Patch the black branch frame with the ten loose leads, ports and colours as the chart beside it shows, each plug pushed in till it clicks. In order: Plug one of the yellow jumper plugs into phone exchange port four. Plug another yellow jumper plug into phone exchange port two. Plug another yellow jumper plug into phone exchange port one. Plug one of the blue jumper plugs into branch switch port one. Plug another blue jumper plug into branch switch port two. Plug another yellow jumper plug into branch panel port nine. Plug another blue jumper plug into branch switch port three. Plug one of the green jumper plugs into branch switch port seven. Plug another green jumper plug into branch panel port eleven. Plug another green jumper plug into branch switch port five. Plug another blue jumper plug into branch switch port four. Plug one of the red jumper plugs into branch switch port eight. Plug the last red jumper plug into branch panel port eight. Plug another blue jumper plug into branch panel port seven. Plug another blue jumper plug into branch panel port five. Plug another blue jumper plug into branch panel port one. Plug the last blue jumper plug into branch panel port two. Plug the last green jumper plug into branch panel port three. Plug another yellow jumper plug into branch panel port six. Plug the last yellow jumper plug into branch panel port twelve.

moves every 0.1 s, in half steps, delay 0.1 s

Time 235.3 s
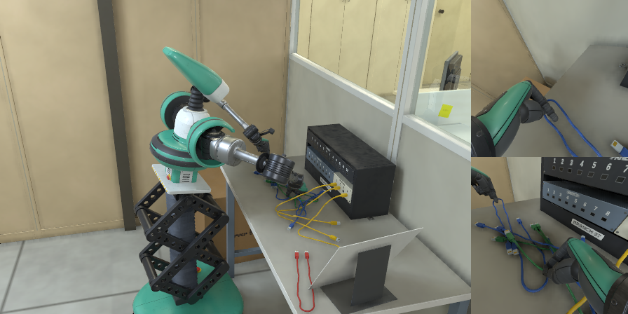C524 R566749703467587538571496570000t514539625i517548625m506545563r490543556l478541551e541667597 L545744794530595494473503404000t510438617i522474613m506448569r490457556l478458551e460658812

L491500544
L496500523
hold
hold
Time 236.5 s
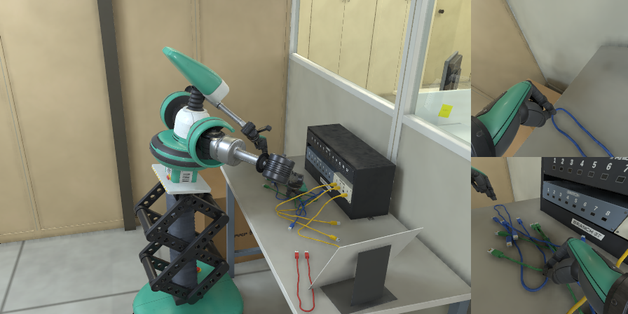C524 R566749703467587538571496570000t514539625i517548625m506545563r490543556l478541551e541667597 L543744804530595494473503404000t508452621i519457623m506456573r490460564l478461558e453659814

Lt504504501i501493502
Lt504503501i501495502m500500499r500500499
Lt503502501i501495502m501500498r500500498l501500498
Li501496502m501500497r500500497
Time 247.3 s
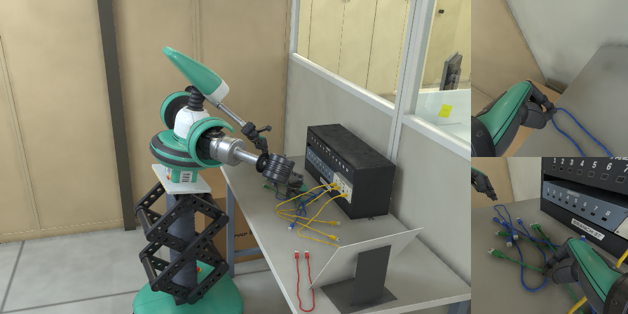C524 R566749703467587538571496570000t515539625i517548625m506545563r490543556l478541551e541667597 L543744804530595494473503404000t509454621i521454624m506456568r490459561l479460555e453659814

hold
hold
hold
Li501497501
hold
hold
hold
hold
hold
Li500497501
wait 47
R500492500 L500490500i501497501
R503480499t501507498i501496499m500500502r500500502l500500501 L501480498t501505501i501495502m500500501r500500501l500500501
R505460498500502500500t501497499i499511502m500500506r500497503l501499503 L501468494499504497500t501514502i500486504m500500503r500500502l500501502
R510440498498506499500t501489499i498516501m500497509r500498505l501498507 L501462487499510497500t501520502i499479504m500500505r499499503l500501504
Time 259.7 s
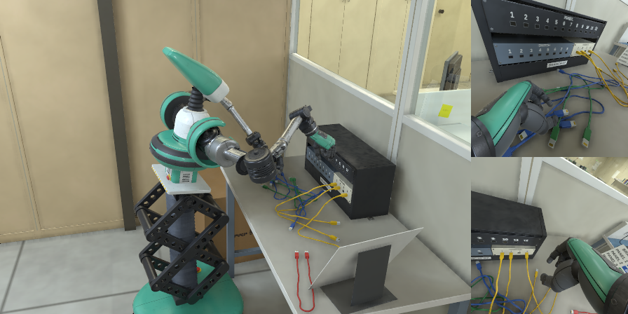C524 R593682657506598520596500473014t515526624i515567625m507544574r490540566l479539559e525656581 L552744745503571429400503499012t516472624i516434625m506456572r490460562l478460556e471655807

Lm500500502r500500502l500500502
Lt500499500r500499503l501501502
L501500494500502504500t500498500i500503499r500499502
L502500486501506513500t501491498i501509498m500500499r500499500l501501500e532474477
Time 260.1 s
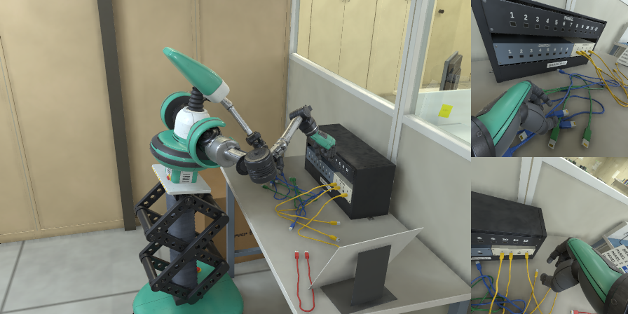C524 R593682657506598520596500473014t515526624i515567625m507544574r490540566l479539559e525656581 L552744745503571429400503499012t515472624i515434625m506457574r490460565l479461559e471655807

L504500476501512522500t500498500i500502500m499500500r500499500l500500501e546468466
L508504468500514529500t501493498i501507498m500500498r500500499l500500499e550474461
L504512471502512525500t500504501i499496501m500500501r500500501l500500501e543490467
L502516481502508516500i499497501e530504478
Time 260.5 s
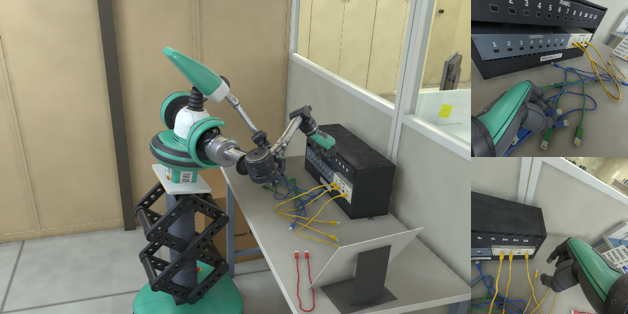C524 R593682657506598520596500473014t515526624i515567625m507544574r490540566l479539559e525656581 L552745740486570430401487507003t516466623i516441624m506457573r490460565l479461559e479650801

L500518491
L499516497
L498510499
Li500499500
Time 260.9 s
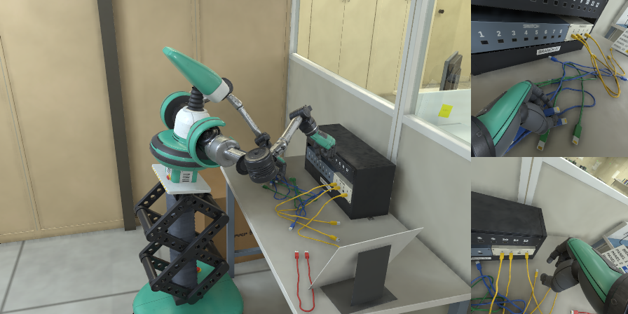C524 R593682657506598520596500473014t515526624i515567625m507544574r490540566l479539559e525656581 L552748738481570431402483510009t515471624i515436625m506457574r490460566l479461560e483652798

L504500500t500506500i500494500
L510498498t500503500i500496500
L512496497t500505500i500495500
L514496498t500504500i500495500
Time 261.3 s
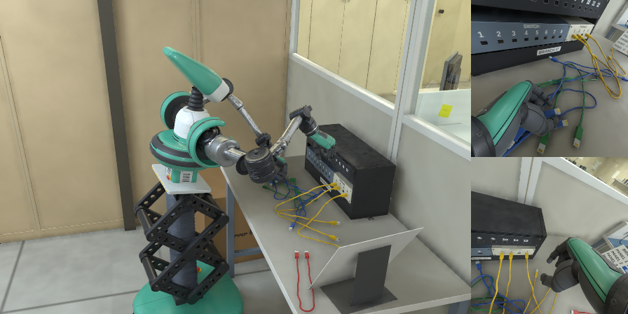C524 R593682657506598520596500473014t515526624i515567625m507544574r490540566l479539559e525656581 L553748738481570431402483509015t515474624i515432625m506457574r490460566l479461560e484652797

L513496499t500506500i500494500
L513498499t500510500i500490500
L509498500t500510500i500491500
hold
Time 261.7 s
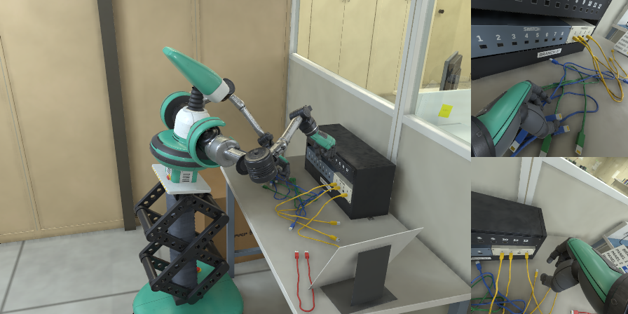C524 R593682657506598520596500473014t515526624i515567625m507544574r490540566l479539559e525656581 L556748738481570431402483509028t515483624i515423625m506457574r490460566l479461560e486652796

hold
hold
hold
hold
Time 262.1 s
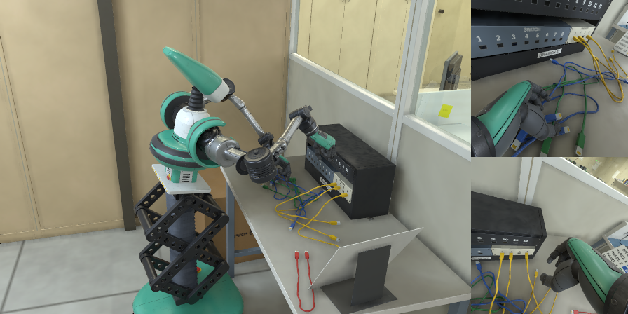C524 R593682657506598520596500473014t515526624i515567625m507544574r490540566l479539559e525656581 L556748738481570431402483509035t515488624i515419625m506457574r490460566l479461560e486652795

L496500505501502498500t500496500i500503500
L492500507500504496500t500495500l500500499
L491502509499504493500t500488499i500511499m500500498r500500498l500500498
L491504509499504493500t500496500i500504500m499500500r499500500l500500499
L492504512499504493500t500494500i500507500m500500501
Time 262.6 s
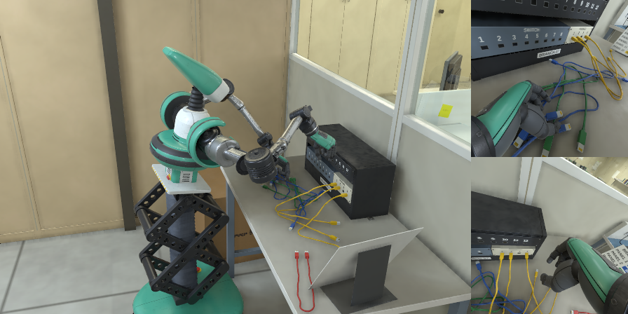C524 R593682657506598520596500473014t515526624i515567625m507544574r490540566l479539559e525656581 L555748739482570431402486511027t515482624i515424625m506457574r490460566l479461559e485653797

L493504510500504496500t500499501m500500501r500500501l500500501
L495504506t500498500
Lt500497500i500504500
Lt500496500
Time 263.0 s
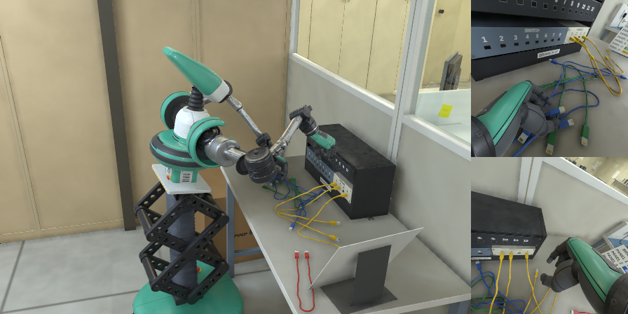C524 R593682657506598520596500473014t515526624i515567625m507544574r490540566l479539559e525656581 L554749741482571431402489514019t515478624i516430625m506457574r490460566l478461559e483655799

Li500504500
Lt499496500i499503500
L500500500t500497499i500504499
Lt501489497i501511497m500500498r500500498l501500498
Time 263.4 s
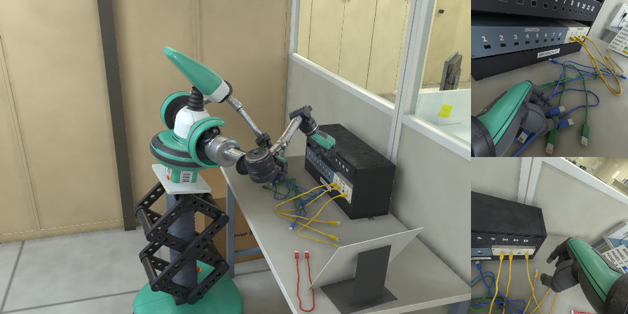C524 R593682657506598520596500473014t515526624i515567625m507544574r490540566l479539559e525656581 L554749741482571431402489514013t515474624i516434625m506457574r490460566l478461560e483655799

Lt500497500i500503500m500499500r499500500l501500500
Li500501501m500500501r500500501
Li500498501m500500501r500500501l500500501
Lt500492498i501508497m500500498r500500498l500500499
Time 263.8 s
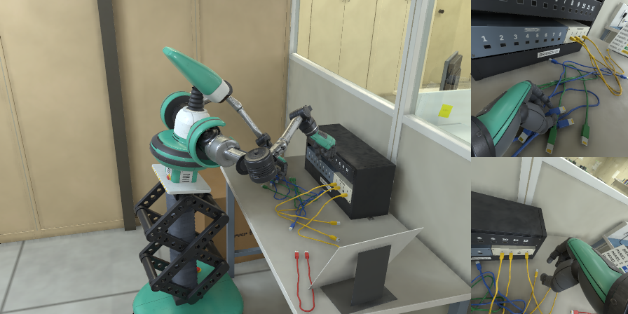C524 R593682657506598520596500473014t515526624i515567625m507544574r490540566l479539559e525656581 L554749741482571431402489514006t515469624i516439625m506456574r490460566l479461559e483655799

Lt501484495i502516494m500500497r500500497l500500497
L500500500t500501501i499499501m500500501r500500501l500500501
Lt501495499i501503499m500500501r500500501l500500501
Lt502486495i502512495m500500498r500499498l500499499
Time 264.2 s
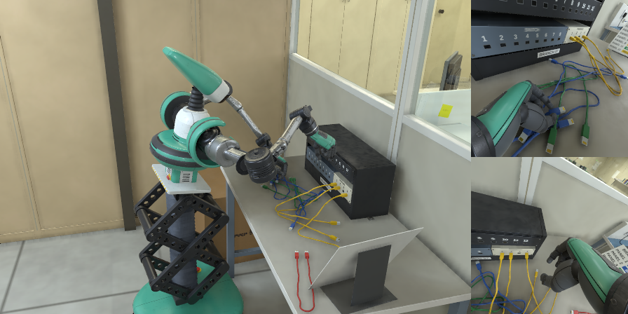C524 R593682657506598520596500473014t515526624i515567625m507544574r490540566l479539559e525656581 L554749741482571431402489514002t515466623i516442624m506456572r490460564l479461558e483655799

Lt503479491i504520491r500500497l501500497
Lt501485495i502514495m500500497r500500497l501499497
L500502500t500492498i501511496m500500497r500500497l501499498
Lt500494499i500513495m500500497l501499498
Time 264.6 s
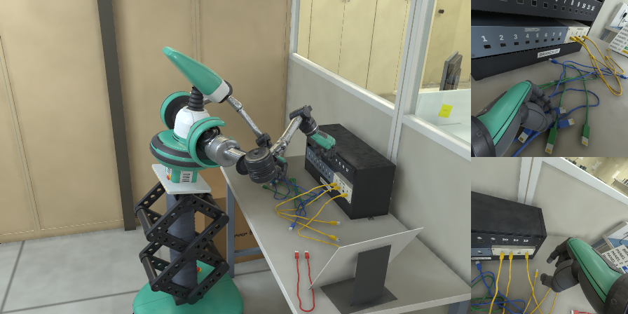C524 R593682657506598520596500473014t515526624i515567625m507544574r490540566l479539559e525656581 L554749741482571431402489514000t516459621i518443624m506456571r490460563l479461556e483655799

L500502500m500500497r500500497l500500498
Lt501491497i503514494m500500497l500500498
Lm500500497r500499497l500500498
L498500499
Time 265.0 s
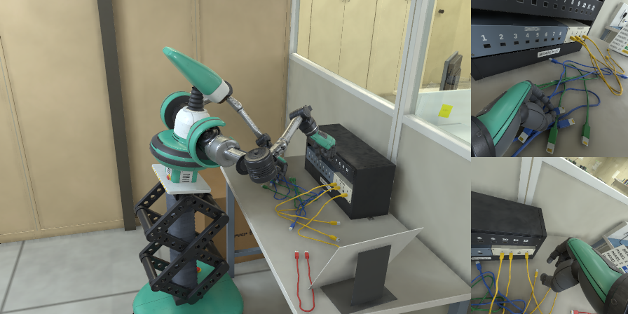C524 R593682657506598520596500473014t515526624i515567625m507544574r490540566l479539559e525656581 L554750741482571431402489514000t516461623i516444624m506456567r490460559l479460554e483655799

Lm500500497r500499498l500499498
hold
L500500500m500499498r499499499
hold
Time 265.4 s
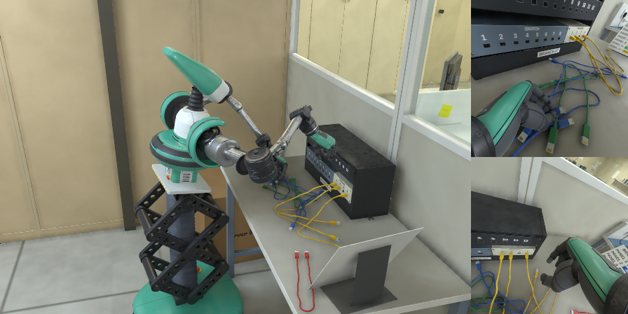C524 R593682657506598520596500473014t515526624i515567625m507544574r490540566l479539559e525656581 L554750741482571431402489514000t516461623i518444624m506456563r490459557l478459552e483655799

Lt500495499i500507498
Lt499500500i500499500m500501501r501501500
Lt500501500
Lt500502500i500498500
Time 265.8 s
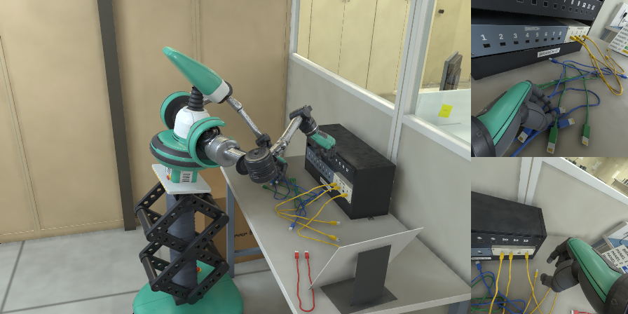C524 R593682657506598520596500473014t515526624i515567625m507544574r490540566l479539559e525656581 L554750741482571431402489514000t516462623i517443624m506456563r490459557l478459551e483656799

Lt500503500i500498500
Lt500503500i500497500
Li500497500
hold
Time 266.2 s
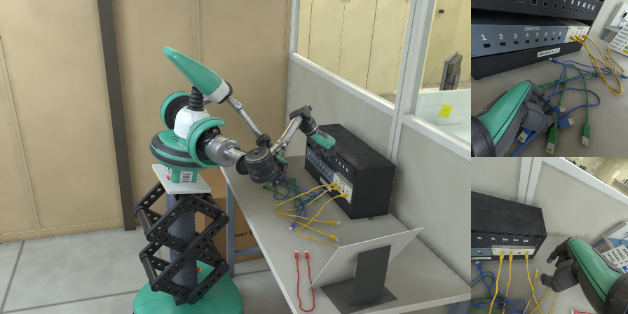C524 R593682657506598520596500473014t515526624i515567625m507544574r490540566l479539559e525656581 L554750741482571431402489514001t515465623i518441624m507456564r491459557l478459551e483656799

Li500498500
hold
hold
Li500501500
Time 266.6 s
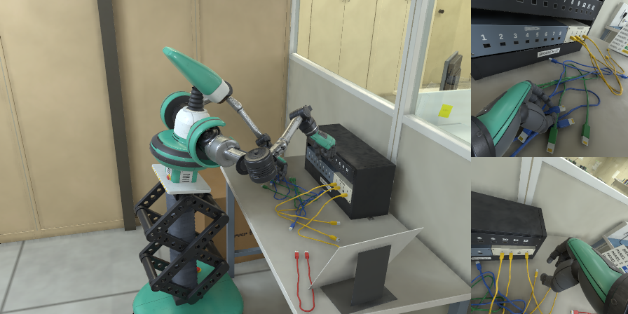C524 R593682657506598520596500473014t515526624i515567625m507544574r490540566l479539559e525656581 L554750741482571431402489514003t516465623i518439624m507456564r491459557l478459551e483656799

hold
hold
L500500500
L500502500
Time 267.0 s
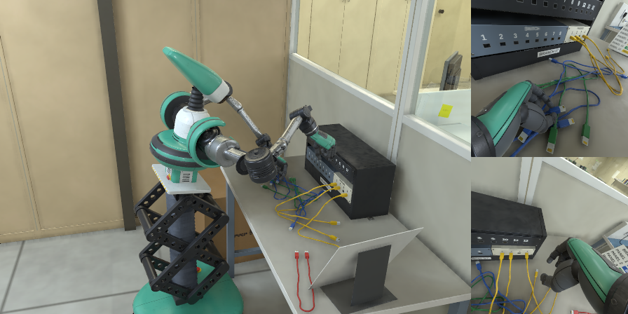C524 R593682657506598520596500473014t515526624i515567625m507544574r490540566l479539559e525656581 L554750741482571431402489514002t516465623i518440624m507456564r491459557l478459551e483656799

L500504500
L500504500
L500504500
L498504499
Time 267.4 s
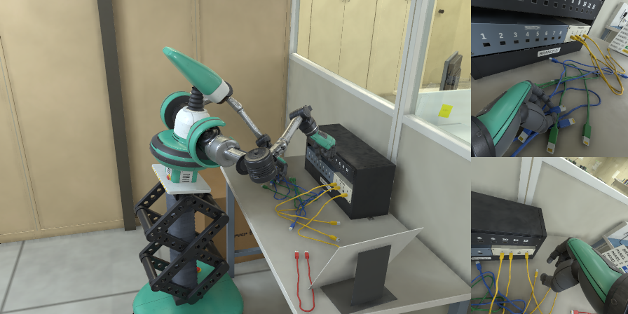C524 R593682657506598520596500473014t515526624i515567625m507544574r490540566l479539559e525656581 L554750741482571431402489514002t516465623i518440624m507456564r491459557l478459551e483656799

L498504499
L498506499
hold
L500498500i500500501
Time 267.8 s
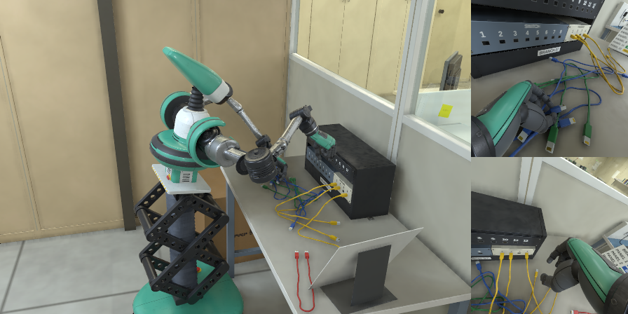C524 R593682657506598520596500473014t515526624i515567625m507544574r490540566l479539559e525656581 L554751741482570431402489514002t516465623i518440624m507456564r491459557l478459551e483657799

L500498500
hold
hold
hold
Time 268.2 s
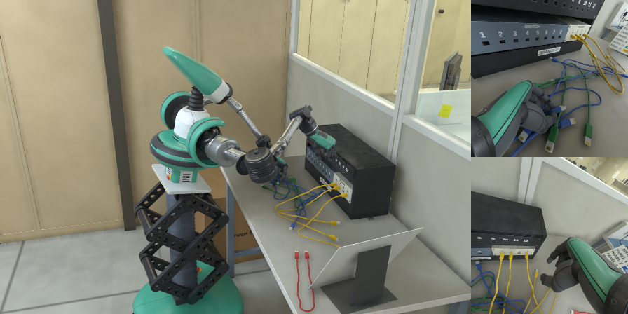C524 R593682657506598520596500473014t515526624i515567625m507544574r490540566l479539559e525656581 L554751741482571431402489514002t516465623i518440625m507456564r491459557l478459551e483657799

Li500500499
Li499500499
hold
hold
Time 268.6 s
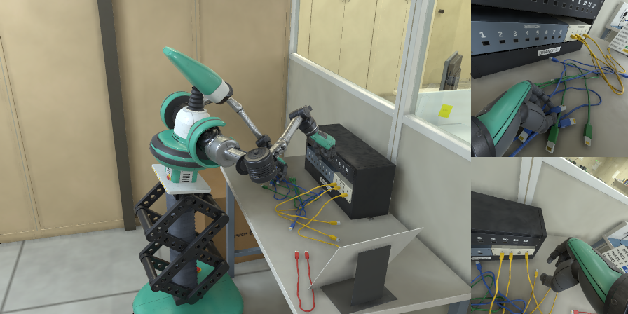C524 R593682657506598520596500473014t515526624i515567625m507544574r490540566l479539559e525656581 L554751741482571431402489514002t516465623i517440624m507456564r491459557l478459551e483657799

hold
Lt500504500i500497500m500500502r500500502l500501501
Lt499507501i499495501m500500506r499501505l500501504
Lt499507501i498493501m500500506r499501505l500501503
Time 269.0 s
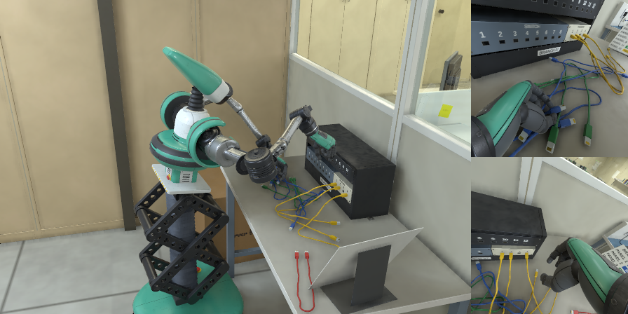C524 R593682657506598520596500473014t515526624i515567625m507544574r490540566l479539559e525656581 L554751741482571431402489514005t516467623i517438624m507456565r491459558l478459552e483657799

Li498494501m500500506l501501505
Lt500502501i499498501m500500505r500500502l501501504
Lt500502501r500500502l501501504
Li500502500r500500502l500500502
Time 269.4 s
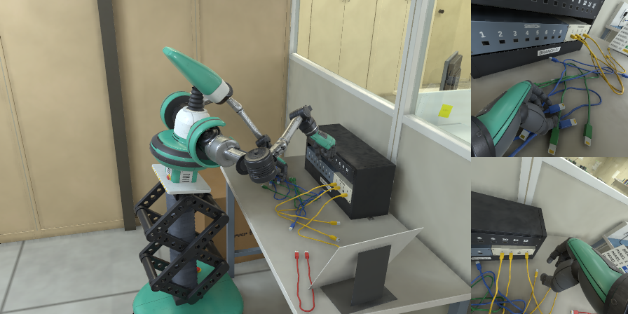C524 R593682657506598520596500473014t515526624i515567625m507544574r490540566l479539559e525656581 L554751741482571431402489514013t515472624i515432626m507457572r490460563l479461557e483657799

Lm500500501r500500502l500500502
Lr500500502l500500502
Ll500500501
L501500498t500498500i500503500
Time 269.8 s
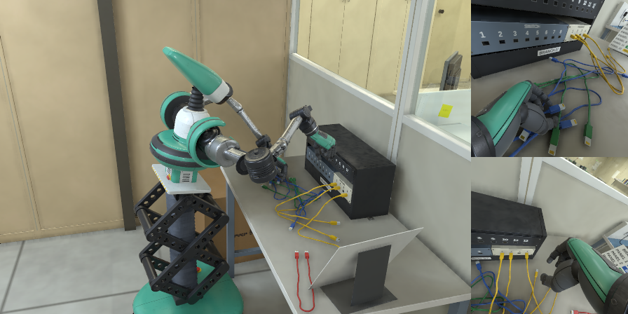C524 R593682657506598520596500473014t515526624i515567625m507544574r490540566l479539559e525656581 L554751741482571431402489514013t515473624i515433626m507457574r490460565l479461560e483657799

L503500497t500493498i501507498m500500499r500499499l500500498
L506502496t501487497i502513497m500500497r500500497l501500497
Lt502481494i503518494r500500497
Lt500504501i499496501m499500502r500500502l500500501
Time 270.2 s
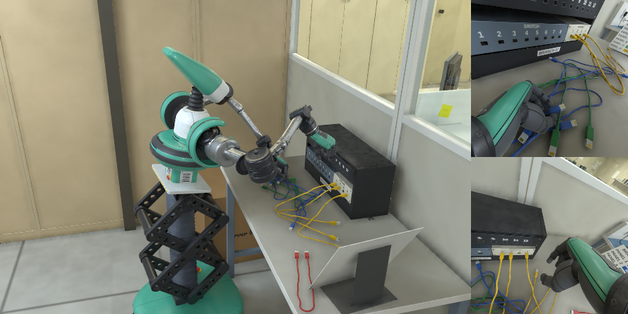C524 R593682657506598520596500473014t515526624i515567625m507544574r490540566l479539559e525656581 L555752740482571431402489514002t516466623i516441624m507457572r490460564l479461558e484657798

Lt500496499i500504499m500500502r500500502l500500501
L500498500t501486495i502513495m500499498r500499499l500499499
Lt502479493i503520492m500500497r500500497
Li503519492m500500497r500500497l501500497
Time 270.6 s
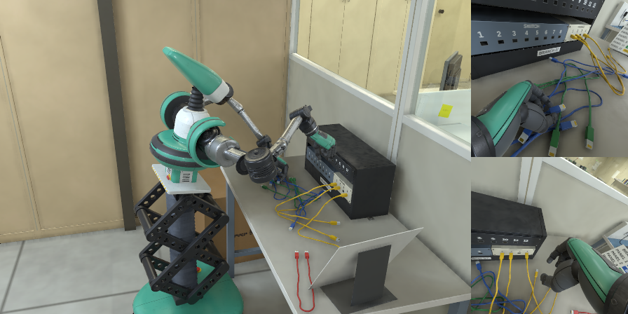C524 R593682657506598520596500473014t515526624i515567625m507544574r490540566l479539559e525656581 L555751740482571431402489514001t516465623i516441624m507456571r490459564l479460558e484657798

L500500500t502481493m500500497r500500497l501499498
L500502500i504519492m500500497l501499498
Lt502480492m500500497r500500497l500500498
L500502500i503520492m500500497r500499497l500500498
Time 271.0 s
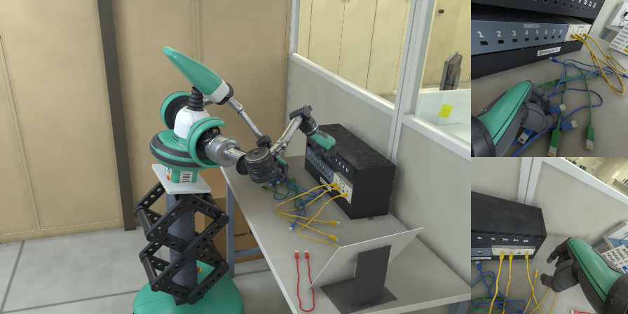C524 R593682657506598520596500473014t515526624i515567625m507544574r490540566l479539559e525656581 L555752740482571431402489514001t515464623i518441624m507456568r490459560l479459555e484657798

hold
Lm500500497r500499498l500499498
hold
hold
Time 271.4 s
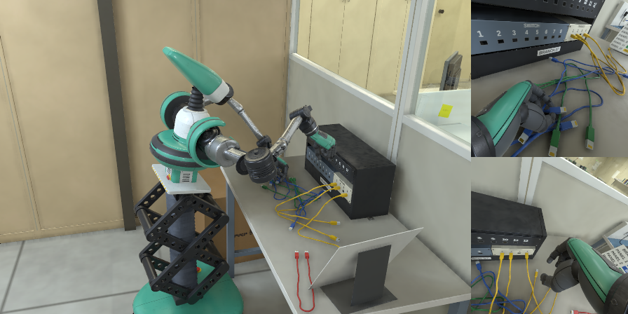C524 R593682657506598520596500473014t515526624i515567625m507544574r490540566l479539559e525656581 L555752740482571431402489514000t513464623i519442624m507456564r490459558l479459552e484658798

L497492501498496499500t504480492i501521491m500499499r499499499l500499499
L497484501498490499500
L497468503496478500500
L496454505493470501500
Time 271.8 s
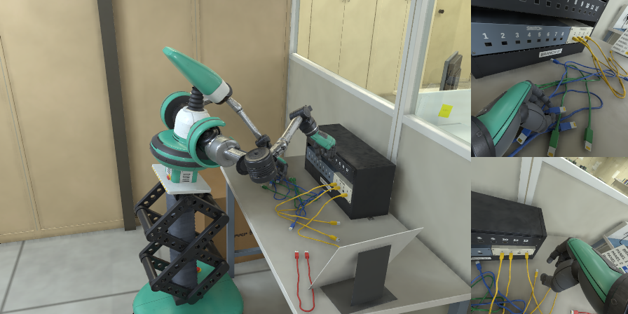C524 R593682657506598520596500473014t515526624i515567625m507544574r490540566l479539559e525656581 L555750740486570430401489509001t513464623i517442625m507456563r490458556l478458551e482657800

L493442515491460500500
L495432522491452500500
L492428532488446501500e399524549
L490426537487446501500e385552545
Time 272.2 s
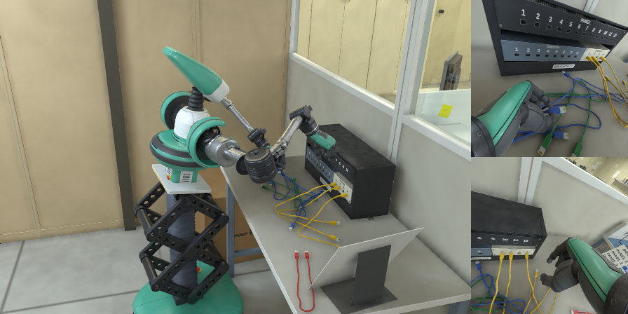C524 R593682657506598520596500473014t515526624i515567625m507544574r490540566l479539559e525656581 L555737743509565425403489479001t513464623i516442625m507455563r490458556l478458551e469655808

L488426545488446501500e391562532
L490422551490444498500e410538519
L491422553491446496500e430518510
L494418552489448495500e446506504
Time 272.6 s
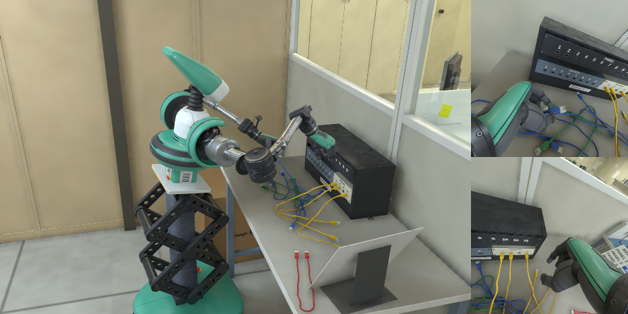C524 R593682657506598520596500473014t515526624i515567625m507544574r490540566l479539559e525656581 L554721753538560429418486444001t513464623i516442625m507455563r490458556l478458551e448664815

L493418554491450496500e457494503
L493420554492450494500e471488500
L496428549492456494500e479486502
L497436540494464495500
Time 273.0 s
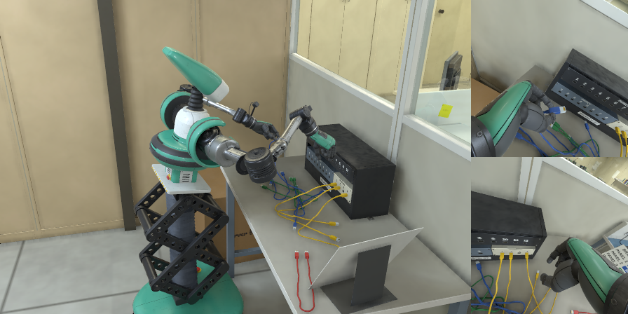C524 R593682657506598520596500473014t515526624i515567625m507544574r490540566l479539559e525656581 L554704765564554445443484419001t513464623i516442625m507455563r490458556l478458551e438664815

L499454530495474498500
L501470518496482498500
L500486509
hold
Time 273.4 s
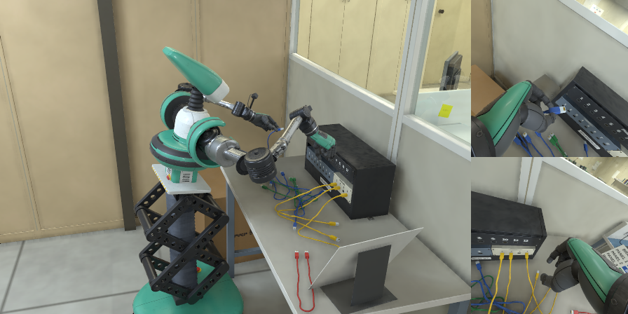C524 R593682657506598520596500473014t515526624i515567625m507544574r490540566l479539559e525656581 L554695771573551455458482411001t513464623i516442625m507455563r490458556l478458551e436662815

hold
hold
hold
hold
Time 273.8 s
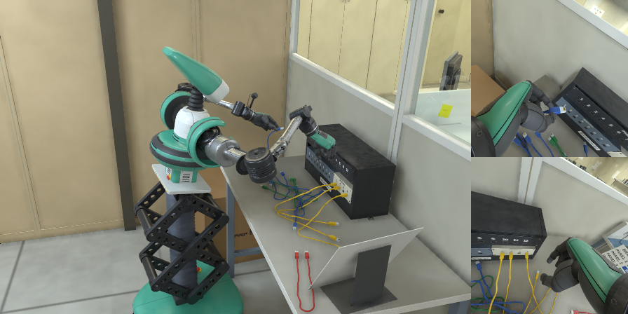C524 R593682657506598520596500473014t515526624i515567625m507544574r490540566l479539559e525656581 L554695771573551455457482411001t513464623i516442625m507455563r490458556l478458551e436662815

hold
L508484501499498497500
L515464500
L516434498496496494500
L512406492493496490500
L504378486491494487500
